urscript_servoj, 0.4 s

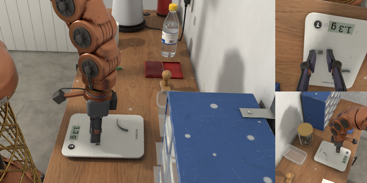R joints -17 13 -14 23 23 18 144, 497 231 56, -6 -9 -99, -82 57 0, 24. Torso joints 577. Camera 975 -112 628, -56 58 -59, 70 71 3
servoj([-0.2945, 0.2266, -0.2403, 0.3984, 0.4073, 0.3175, 2.5061])
rq_move(192)
set_torso([0.577])

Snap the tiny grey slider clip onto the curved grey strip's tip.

servoj([-0.2883, 0.2324, -0.2445, 0.3909, 0.4063, 0.3207, 2.5156])
